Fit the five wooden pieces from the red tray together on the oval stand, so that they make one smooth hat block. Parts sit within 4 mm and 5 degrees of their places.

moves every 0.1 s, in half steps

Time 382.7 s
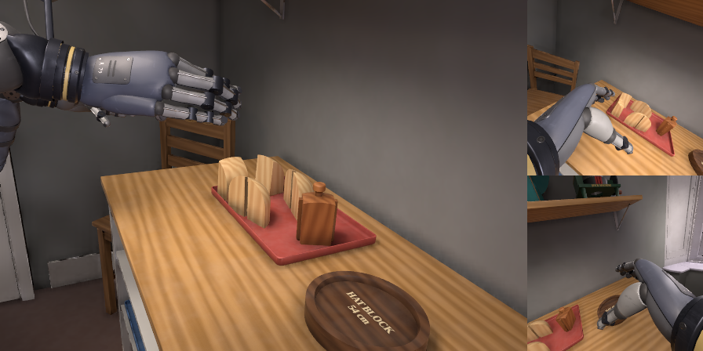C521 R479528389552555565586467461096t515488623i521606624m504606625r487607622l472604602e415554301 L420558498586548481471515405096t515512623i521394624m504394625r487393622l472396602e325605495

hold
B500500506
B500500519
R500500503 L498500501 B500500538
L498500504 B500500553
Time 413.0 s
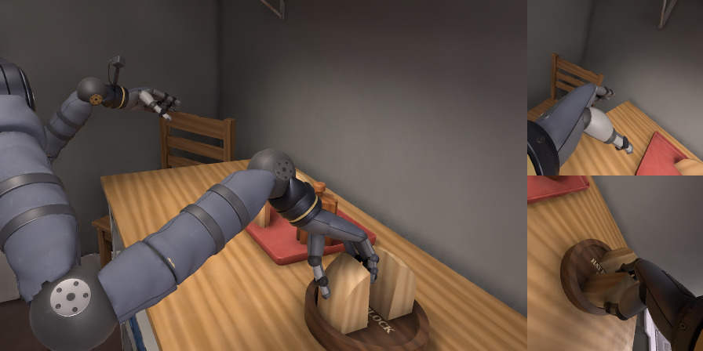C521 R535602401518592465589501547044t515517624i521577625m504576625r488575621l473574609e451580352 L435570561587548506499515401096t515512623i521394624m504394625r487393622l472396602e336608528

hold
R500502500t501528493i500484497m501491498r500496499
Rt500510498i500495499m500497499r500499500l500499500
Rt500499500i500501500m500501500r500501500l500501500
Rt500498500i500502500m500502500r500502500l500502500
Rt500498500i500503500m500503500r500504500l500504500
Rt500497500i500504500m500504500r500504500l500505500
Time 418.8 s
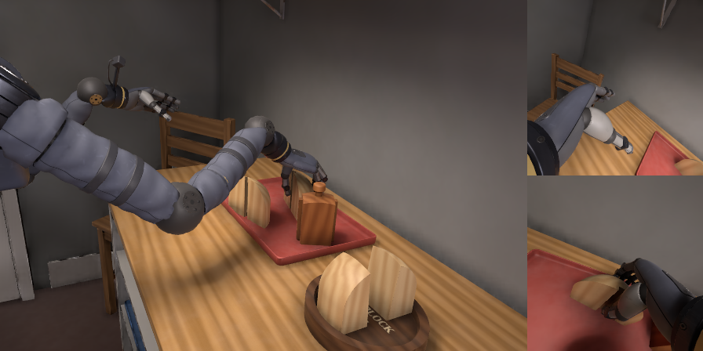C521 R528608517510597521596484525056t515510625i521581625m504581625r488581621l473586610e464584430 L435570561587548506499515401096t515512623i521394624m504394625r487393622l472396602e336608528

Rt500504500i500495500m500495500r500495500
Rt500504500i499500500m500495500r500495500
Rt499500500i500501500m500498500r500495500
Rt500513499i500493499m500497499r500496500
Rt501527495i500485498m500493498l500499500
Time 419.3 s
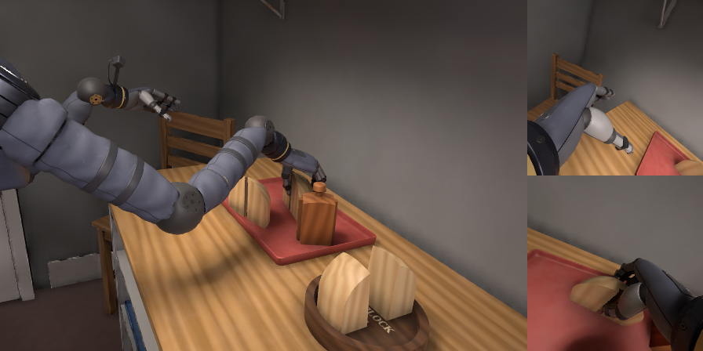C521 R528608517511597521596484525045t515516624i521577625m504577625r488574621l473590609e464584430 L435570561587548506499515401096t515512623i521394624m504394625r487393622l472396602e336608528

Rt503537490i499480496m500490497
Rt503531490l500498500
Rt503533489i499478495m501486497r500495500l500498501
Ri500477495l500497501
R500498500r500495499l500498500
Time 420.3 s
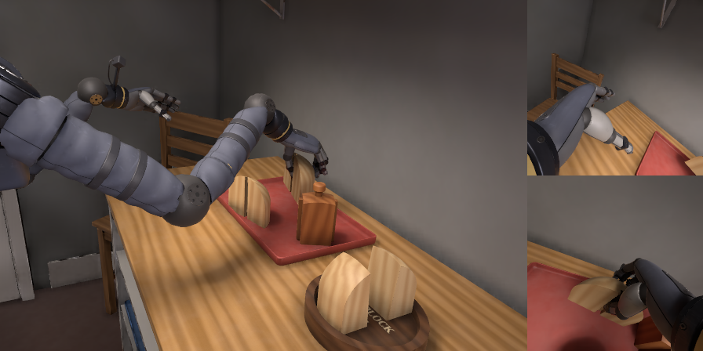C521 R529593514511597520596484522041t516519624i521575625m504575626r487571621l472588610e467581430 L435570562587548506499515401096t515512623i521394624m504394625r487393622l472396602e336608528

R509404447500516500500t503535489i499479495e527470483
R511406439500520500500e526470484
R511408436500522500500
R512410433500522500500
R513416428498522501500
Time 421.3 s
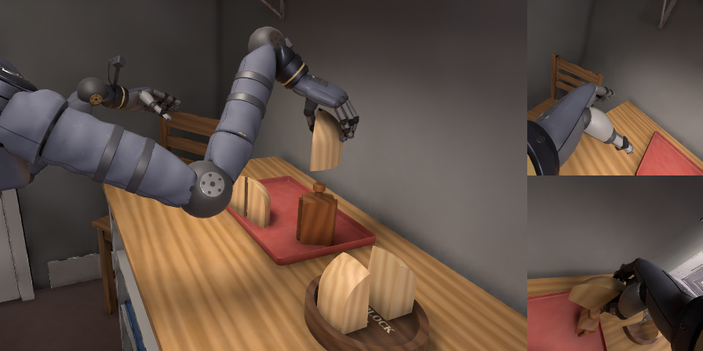C521 R538558471519597514596484478041t516519624i521575625m504575625r488571621l473588610e478570418 L435570561587548506499515401096t515512623i521394624m504394625r487393622l472396602e336608528

R520496393498530501500e508502441
R520500393500530500500e504504443
R519498394500530500500e502504443
R520496393498530501500
R520498393498530501500
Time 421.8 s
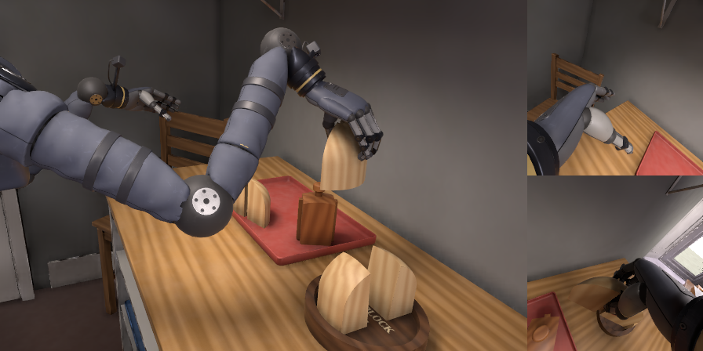C521 R544558442522597507586484452041t516519624i521575625m504575625r488571621l473588610e479570402 L435570561587548506499515401096t515512623i521394624m504394625r487393622l472396602e336608528

R520500396499530498500e504476419
R518500397499530498500e505456399
R519506394500532500500e498466413
R519514394501532502500e491486438
R519522399500532500500
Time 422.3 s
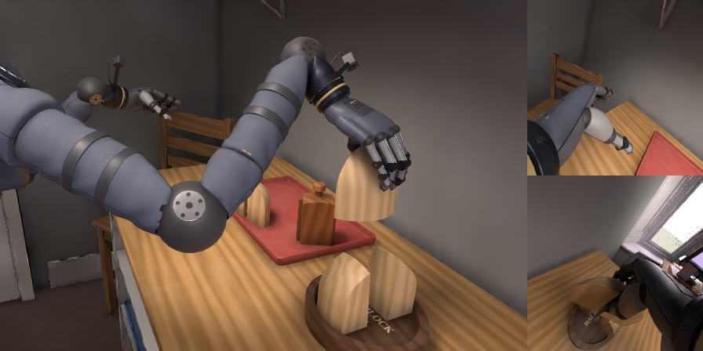C521 R549561413523597501569484429041t516519624i521575625m504575625r488571621l473588610e479564381 L435570561587548506499515401096t515512623i521394624m504394625r487393622l472396602e336608528

R519528401500532500500
R517536405498530501500
R516538411498528501500
R513532432500522500500
R508522453499516498500
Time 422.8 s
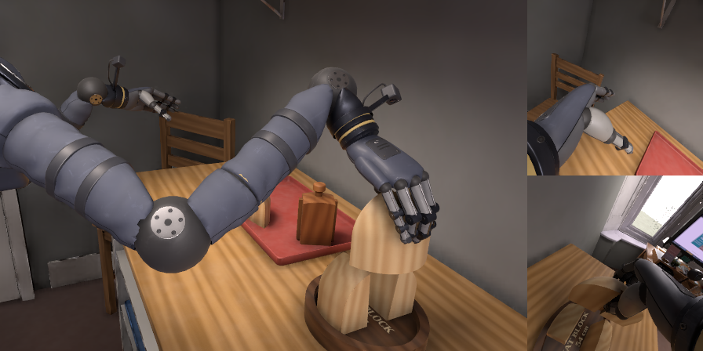C521 R554571391522597495550484415041t516519624i521575625m504575625r488571621l473588610e474566372 L436570561587548506499515401096t515512623i521394624m504394625r487393622l472396602e336608528

R503510476499510498500
hold
R498496501500500500500
hold
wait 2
R501502502498502504500
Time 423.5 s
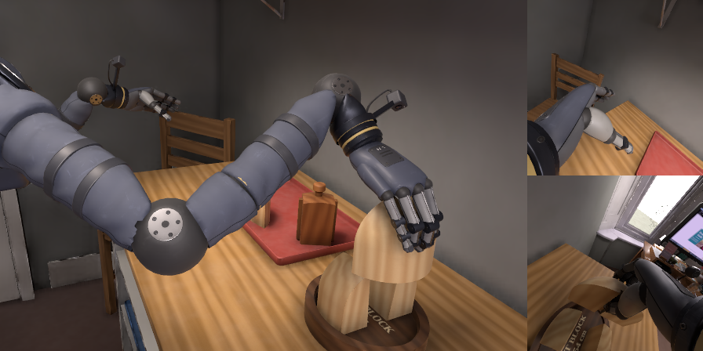C521 R554572389523597494547484413041t516519624i521575625m504575625r488571621l473588610e474566371 L435570561587548506499515401096t515512623i521394624m504394625r487393622l472396602e336608528

R501510502496506505500
R501534502496506505500
R502556499498504504500e492516499
R502570499e485522493
R499574498
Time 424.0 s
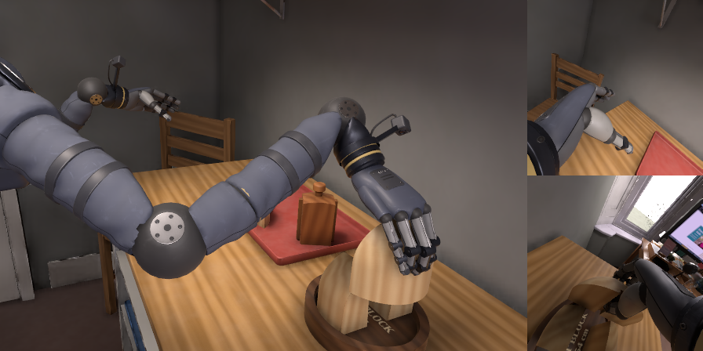C521 R555583389519598491544483412041t516519624i521575625m504575625r488571621l473588610e473569372 L436570561587548506499515401096t515512623i521394624m504394625r487393622l472396602e336608528

R498574501
R498568501
R497550502
R496530505
R496518505
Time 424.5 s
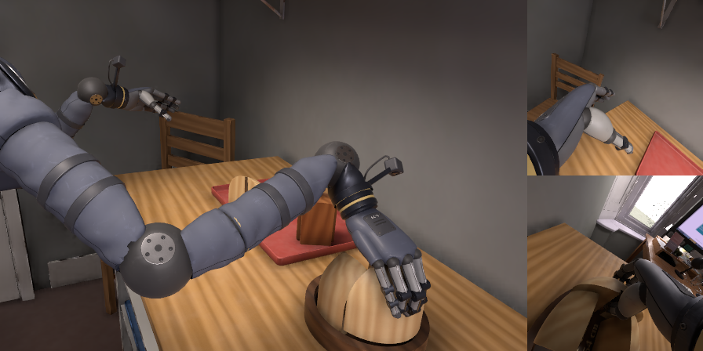C521 R555599389519598491545483412041t516519624i521575625m504575625r488571621l473588610e469575372 L436570561587548506499515401096t515512623i521394624m504394625r487393622l472396602e336608528

R497516502
R498514501
R500512500
R500508500
hold
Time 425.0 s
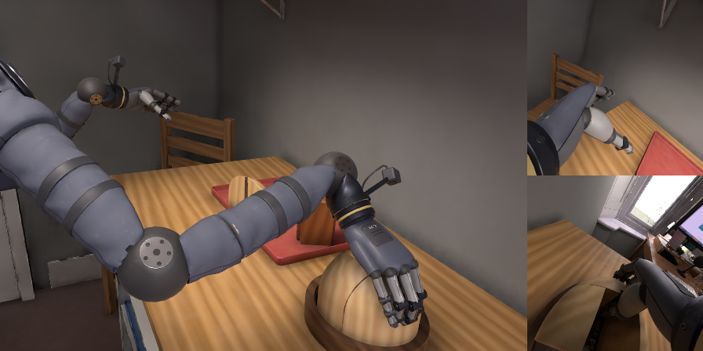C521 R554603390519598491545483412041t516519624i521575625m504575625r488570621l473588610e468577372 L435570561587548506499515401096t515512623i521394624m504394625r487393622l472396602e336608528

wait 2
Rt501518496i499489498m501494498r500499500
Rt500501500i500499500m500499500r500499500
Rt500499500i500501500m500501500r500502500l500501500
Rt500498500i500503500m500503500r500503500l500503499
Rt500497500i500504500m500504500r500504500l500504499
Rt500492500i500507500m500507500r500510500l500508497
Rt500484500i500512500m500512500r500514500l499511495
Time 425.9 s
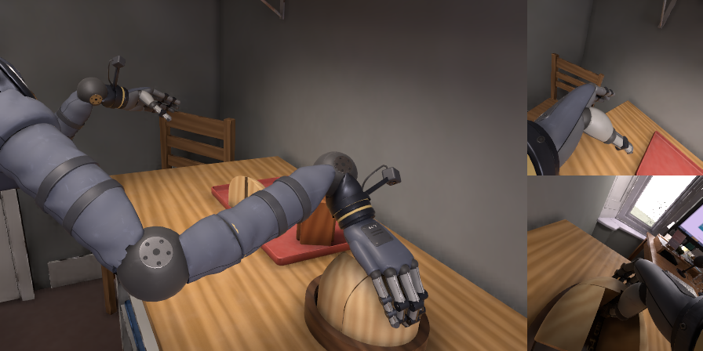C521 R554603390519598491544483412048t516516624i521579626m504579625r488574621l473591608e468577372 L435570561587548506499515401096t515512623i521394624m504394625r487393622l472396602e336608528

Rt499484500i500509500m500509500r500513500l499508496
Rr500508500l500503499
Rt499500500l500499500
Rt500504500l500498501
Rl500496502
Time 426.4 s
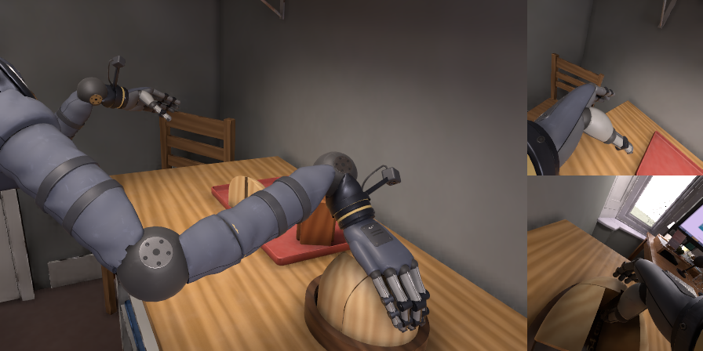C521 R554603390519598491545483412072t515502624i521589626m504589625r488589621l472597606e468577372 L435570561587548506499515401096t515512623i521394624m504394625r487393622l472396602e336608528

Rl500496502
Rl500495502
hold
R500490500t500495500i500505500m500506500r500506500l500503499
R500474500
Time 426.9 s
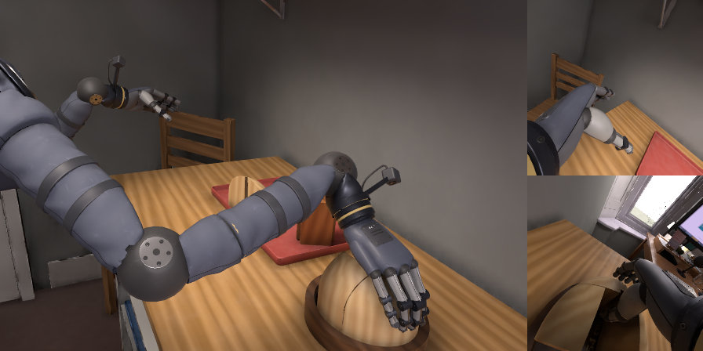C521 R554602390519598491544483412072t515503624i521590626m504590626r488591622l472592608e468577372 L435570561587548506499515401096t515512623i521394624m504394625r487393622l472396602e336608528

R500448500
R498424501r500501500e517468496
R491412516501492502500
R480420541500480503500
R468442566499470506500
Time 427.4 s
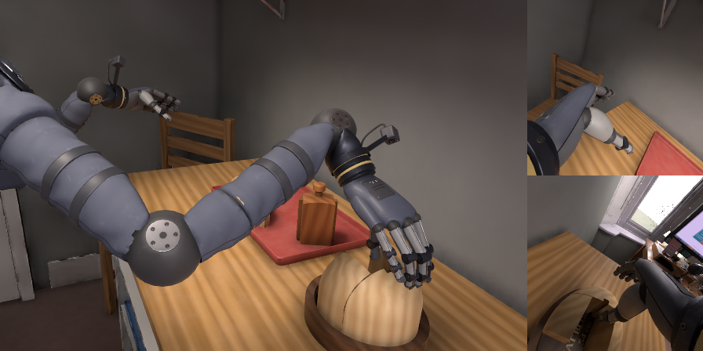C521 R553586392518598492548484414080t515499624i521594626m504595625r488595622l472596607e472570372 L435570561587548506499515401096t515512623i521394624m504394625r487393622l472396602e336608528

R459472585497462507500
R454492595499458508500
R454500595497456510500
R454498595496456508500e504508519
R454498595497456507500e506506523
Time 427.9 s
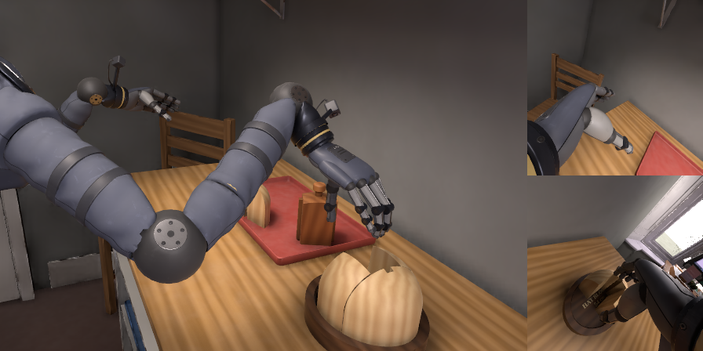C521 R540580418514599495579486441080t515499624i521594626m504595625r488595622l472596607e473572376 L435570561587548506499515401096t515512623i521394624m504394625r487393622l472396602e336608528

R454498595497456507500e508506529
R456498597496456508500e508508536
R456498597495458506500e509506540
R453498596496458505500
R453498596495456503500
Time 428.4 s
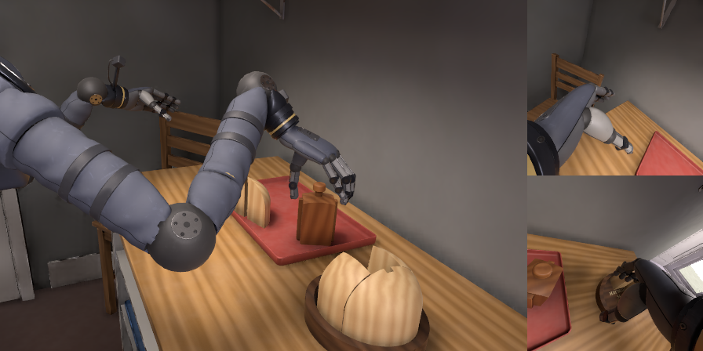C521 R528580444510599496597489477080t515499624i521594626m504595625r488595622l472596607e475574386 L435570561587548506499515401096t515512623i521394624m504394625r487393622l472396602e336608528

R454498595493456505500
R456498597493456505500
R454498598493456505500
R453500596494456502500
R453500596494458502500e506494554
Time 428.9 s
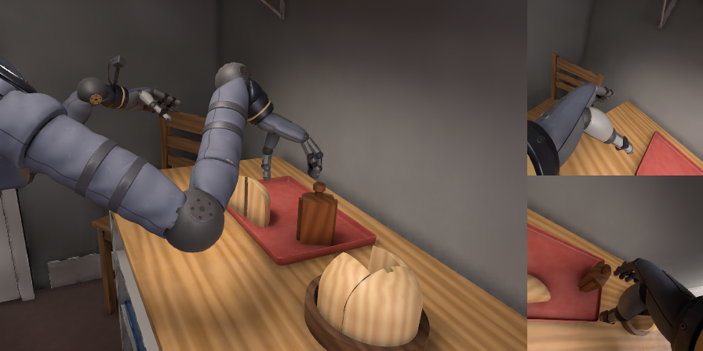C521 R515579470509599493598492519080t515499624i521594626m504595625r488595622l472596607e476575401 L435570561587548506499515401096t515512623i521394624m504394625r487393622l472396602e336608528

R454498595494458502500
R454496595494456502500
R453498596493456500500
R453498596493456500500
R458514586494462499500
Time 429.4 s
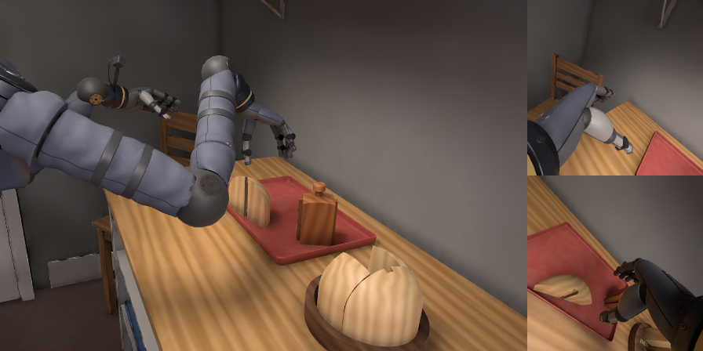C521 R502579496512599490582496557080t515499624i521594626m504595625r488595622l472596607e476572417 L435570561587548506499515401096t515512623i521394624m504394625r487393622l472396602e336608528

R465538568496470498500
R478552542499480498500
R490550517500490500500
R498536501
hold
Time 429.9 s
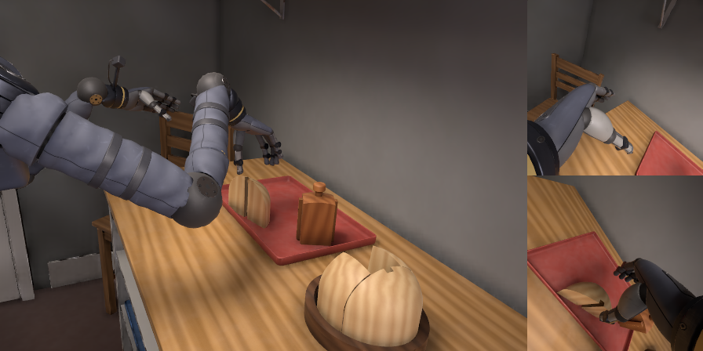C521 R497589506514598489572497569080t515499624i521594626m504595625r488595622l472596607e473577421 L435570561587548506499515401096t515512623i521394624m504394625r487393622l472396602e336608528

hold
R500500500
R500500500
R500510500t500505500i500496500m500495500r500495500l500496502
R500528500
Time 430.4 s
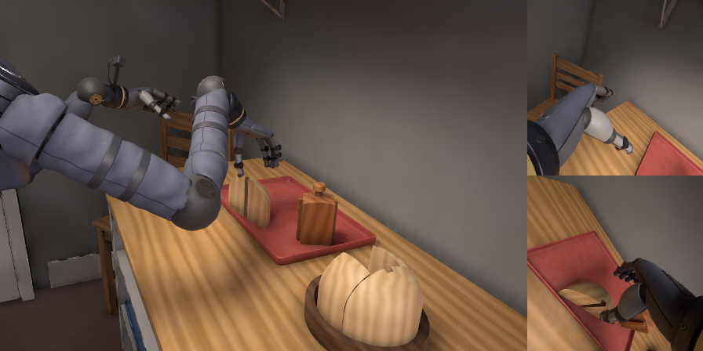C521 R497592506515598490572497569075t515501624i521592626m504592625r488592622l472594608e473577420 L435570561587548506499515401096t515512623i521394624m504394625r487393622l472396602e336608528

R500548500t500505500i500496500m500495500r500495500
R502564499t500505500i500496500m500495500r500495500l500495501e490520482
R502566499t500505500i500496500m500495500r500495500l500493501
R500556500t500505500i500496500m500495500r500495500l500493501
R498538501t500504500i500496500m500495500r500495500l500495500
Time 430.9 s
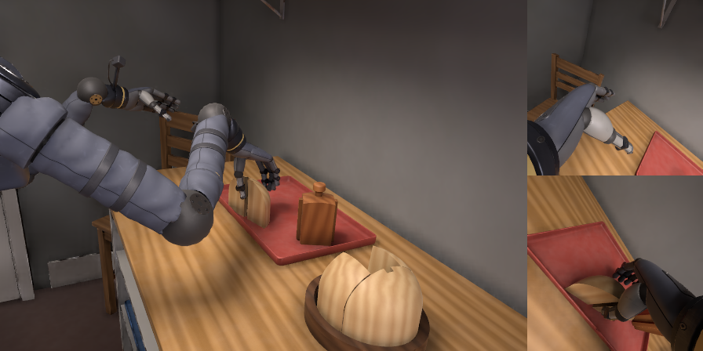C521 R498607506514598489572497569061t515509624i521586626m504585626r488585622l472585609e470582417 L435570561587548506499515401096t515512623i521394624m504394625r487393622l472396602e336608528

Rt500504500i500496500m500495500r500495500l500495500
R500502500t500504500i500496500m500495500r500495500l500496500
Rt500504500i500495500m500495500r500495500l500495500
Rt500504500i500495500m500495500r500495500l500495500
Rt500504500i500495500m500500499r500495500l500496500
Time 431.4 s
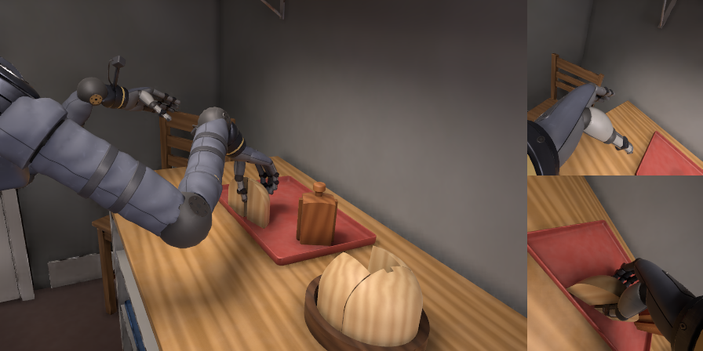C521 R498608506515598490572497569050t515514624i521579626m504578626r488577622l472577609e469583416 L435570561587548506499515401096t515512623i521394624m504394625r487393622l472396602e336608528

Rt500501500i500499500m500499500r500496500
Rt501514498i500493499m500496499
Rt502528494i499486497m500492498
Rt503536489i499481496m500490497
Rt502533490
Rt503535489i499478495m501487497r500496500l500497500
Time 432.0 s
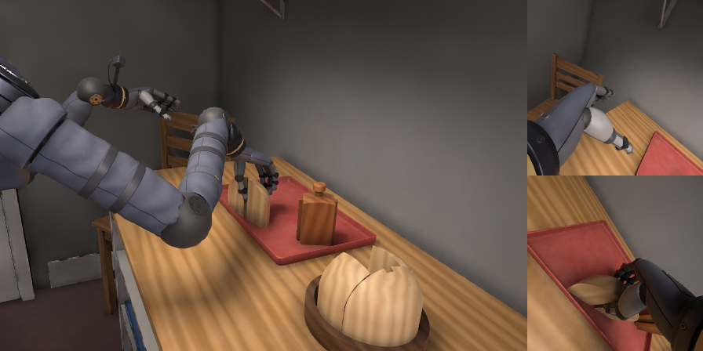C521 R498608506514598490572497569043t515519624i521578625m503577625r488574622l472575609e469583416 L435570561587548506499515401096t515512623i521394624m504394625r487393622l472396602e336608528

Rt503535489l500496500
R500490500
R500474500r500495499
R502448499
R503420493500498500500
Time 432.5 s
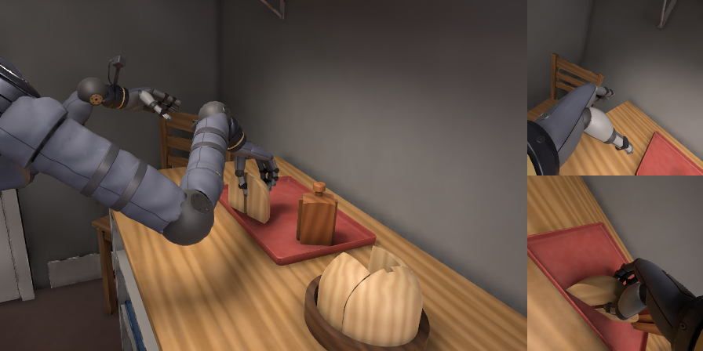C521 R498603506514598490572497569043t516518624i521577625m504576625r488570622l472572609e471582417 L436570562587548506499515401096t515512623i521394624m504394625r487393622l472396602e336608528

R507402483500492500500
R514398468500484500500
R517402459500480500500
R520402455500480500500e531452468
R523406450500478500500
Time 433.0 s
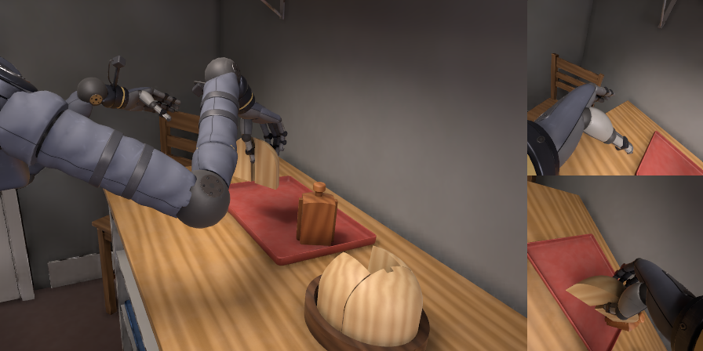C521 R501580499515598492564496577043t516518624i521577625m504576625r487570621l472572609e478571413 L435570561587548506499515401096t515512623i521394624m504394625r487393622l472396602e336608528

R526410443500474500500
R529424433498470501500
R535440422500468500500
R541460413500464500500
R542478407500462500500
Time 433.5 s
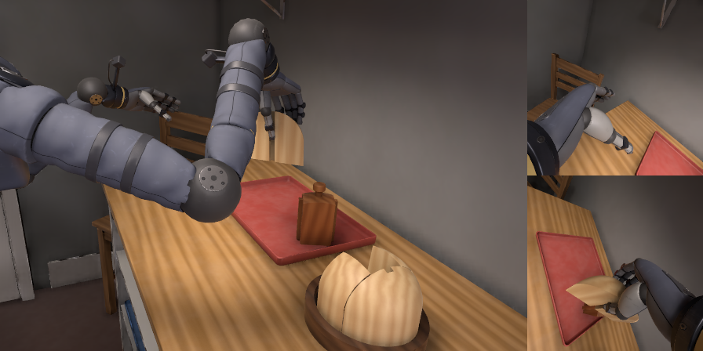C521 R509560481518598496541496591043t516518624i521577625m504576625r487570621l472572609e482562397 L435570562587548506499515401096t515512623i521394624m504394625r487393622l472396602e336608528

R542492407500462500500
R542498407498464501500
R544498406498464501500
R544498406500462500500
R542502407500462500500
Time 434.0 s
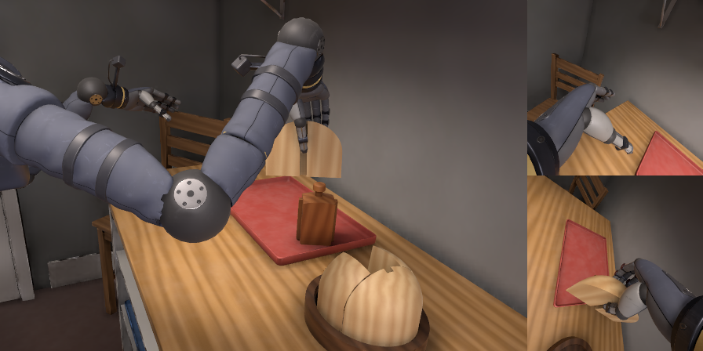C521 R523558454517598503503496600043t516518624i521577625m504575625r487570621l472572609e479559379 L435570561587548506499515401096t515512623i521394624m504394625r487393622l472396602e336608528

R542508410500462500500
R540516411499462498500
R540524414499462498500
R538532418497464500500
R537538423497464500500
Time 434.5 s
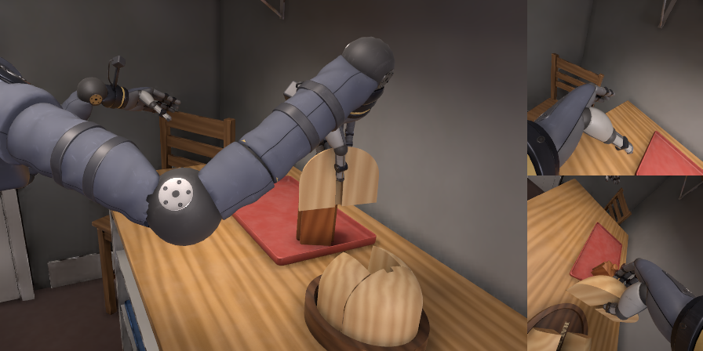C521 R534564431515598509469496595043t516518624i521577625m504575625r487570621l472572609e478556372 L435570561587548506499515401096t515512623i521394624m504394625r487393622l472396602e336608528

R530538435497470500500t502536488i500480496
R520530455500478500500
R512518475500486500500e503488500
R503506490
hold
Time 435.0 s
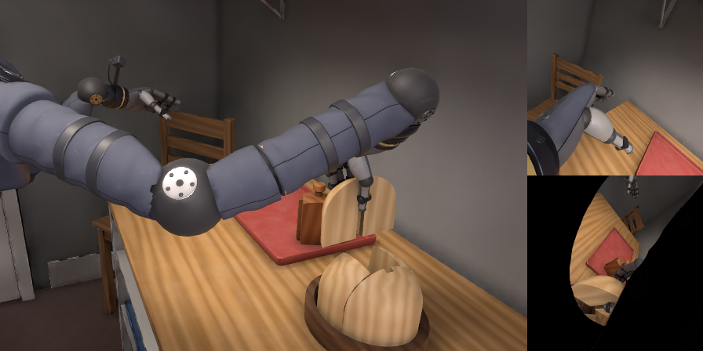C521 R539571420513598512452496588043t516518624i521577625m504576625r487570621l472572609e479553373 L436570561587548506499515401096t515512623i521394624m504394625r487393622l472396602e336608528

hold
R500496500499500498500
hold
hold
R500504503498500504500
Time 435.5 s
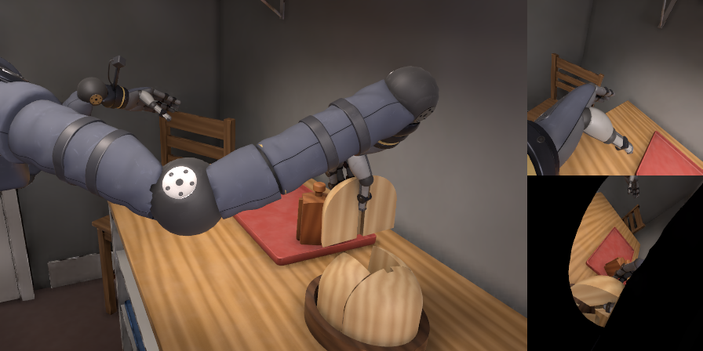C521 R539571420513598511452496588043t516518624i521577625m504576625r487570621l472572609e479553373 L436570561587548506499515401096t515512623i521394624m504394625r487393622l472396602e336608528

R501514504497500507500
R501538504497500507500
R502560503
R500572500
R499574498
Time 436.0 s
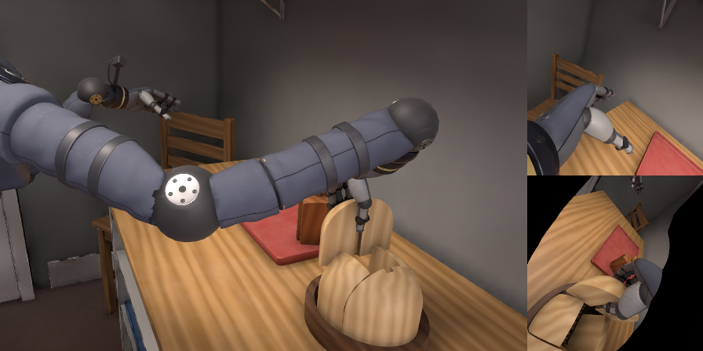C521 R539583421509599510453496588043t516518624i521577625m504576625r487570621l472572609e479557374 L436570561587548506499515401096t515512623i521394624m504394625r487393622l472396602e336608528

R499570498
R500564500
R500546497
R499530496
R500518497
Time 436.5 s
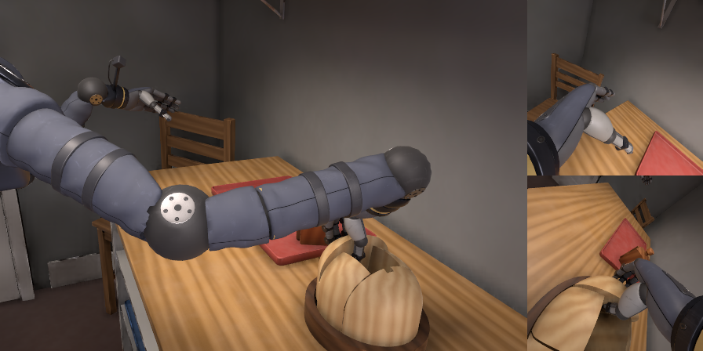C521 R540599420509599510453496588043t516518624i521577625m504576625r487570621l472572609e476563374 L436570561587548506499515401096t515512623i521394624m504394625r487393622l472396602e336608528

R500514500
R500514500
R497514500
R500508500
hold
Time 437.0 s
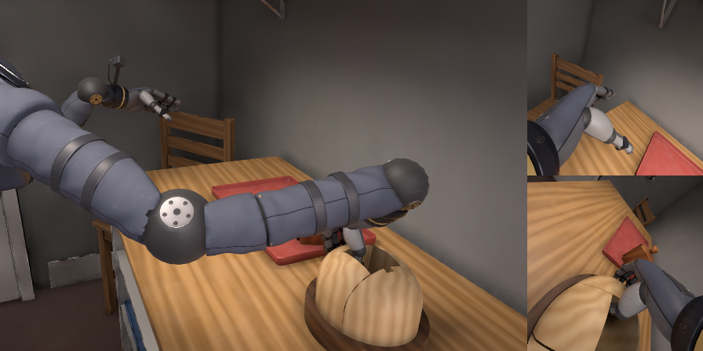C521 R540603420509599510453496588043t516518624i521577625m504576625r487570621l472572609e476564374 L436570561587548506499515401096t515512623i521394624m504394625r487393622l472396602e336608528

hold
hold
R497500500t500519496i500490498m500494499r500498500
Rt501500500i500499500m500499500r500499500
Rt500498500i500502500m500501500r500502500l500502500
R500500500t500497500i500503500m500503500r500503500l500503500
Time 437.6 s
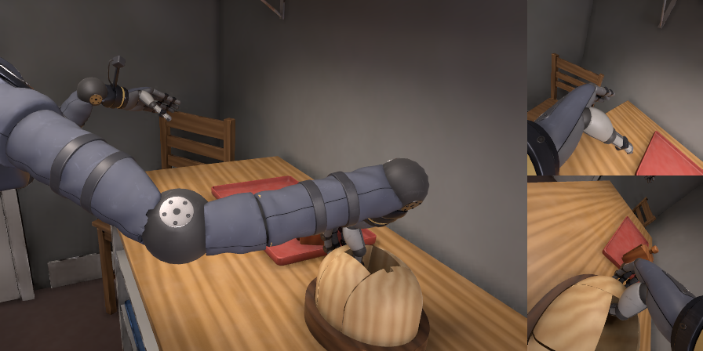C521 R539603420509599510452496588045t516517624i522577625m504576625r487570622l472572609e476564374 L435570561587548506499515401096t515512623i521394624m504394625r487393622l472396602e336608528

Rt499497500i500504500m500504500r500505500l500505500
Rt499490500i500507500m500508500r500512500l500512500
Rt499483499i500512500m500512500r500517500l500514500
Rt499483499i500507500m500508500
Rt500493500m500504500
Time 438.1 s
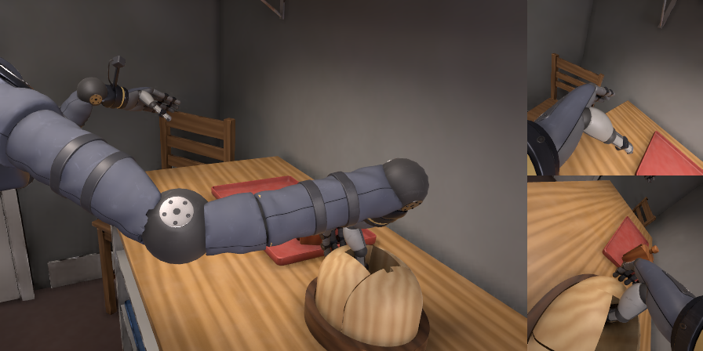C521 R539603420509599510453496588072t515502624i522589626m504588625r487588622l472589609e476564374 L435570561587548506499515401096t515512623i521394624m504394625r487393622l472396602e336608528

R500500500t500502501l500503499
Ri499500500
Rt500504500
hold
hold
hold
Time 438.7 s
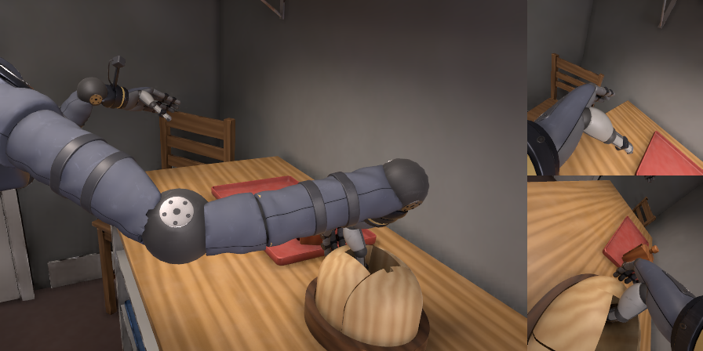C521 R539603420509599510453496588069t515505624i521589626m504589625r487590622l472591608e476564374 L435570561587548506499515401096t515512623i521394624m504394625r487393622l472396602e336608528

R500482500
R500460500
R498432501
R499414508500502500500
R495414531503512498500
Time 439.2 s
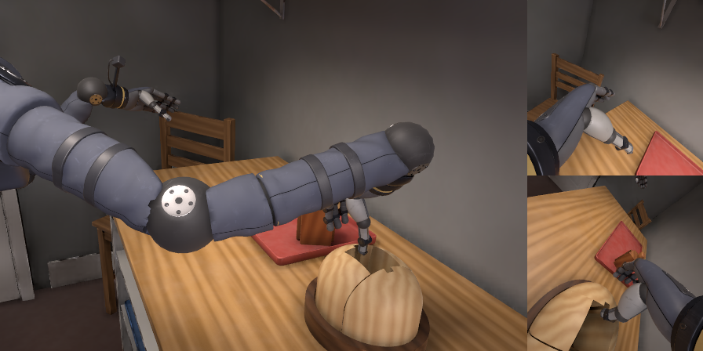C521 R539590420510599510453496588069t515505624i521589626m504589625r487590622l472591608e478560374 L435570561587548506499515401096t515512623i521394624m504394625r487393622l472396602e336608528

R491430557504524495500
R488458574504532492500e491508487
R488482581508534490500
R488494584508536490500
R487498587508536490500
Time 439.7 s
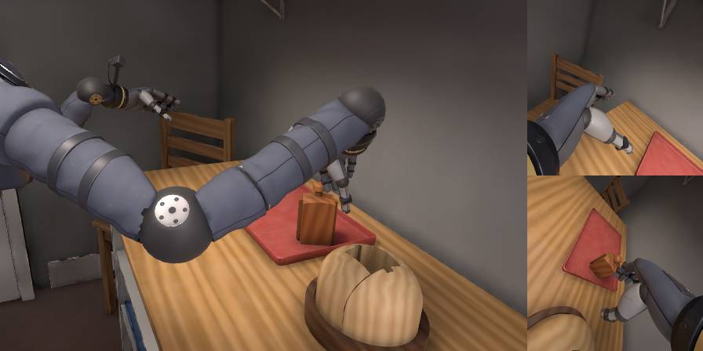C521 R537579442521597510482494598069t515505624i521589626m504589625r487590622l472591608e476563372 L435570561587548506499515401096t515512623i521394624m504394625r487393622l472396602e336608528

R486498588506536488500
R486498588504536488500
R487496587504536488500
R487496587504536488500
R488496584504534488500
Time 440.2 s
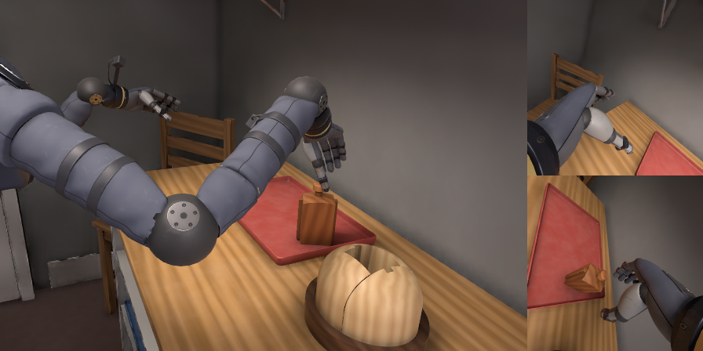C521 R534578465534594504515491599069t515505624i521589626m504589625r487590622l472591608e476568379 L435570561587548506499515401096t515512623i521394624m504394625r487393622l472396602e336608528

R488498577502530489500
R493512553501522492500
R497524527499512496500
R499520508
hold
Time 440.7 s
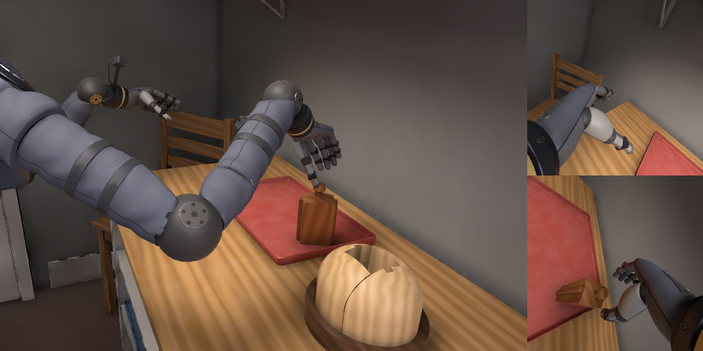C521 R533582474539592499527490596069t515505624i521589626m504589625r487590622l472591608e476572388 L435570561587548506499515401096t515512623i521394624m504394625r487393622l472396602e336608528

hold
hold
R502518499503500500500t500506500i500496500m500495500r500495500l500494501
R502536496
R502544496i500496500m500495500r500495500l500495500
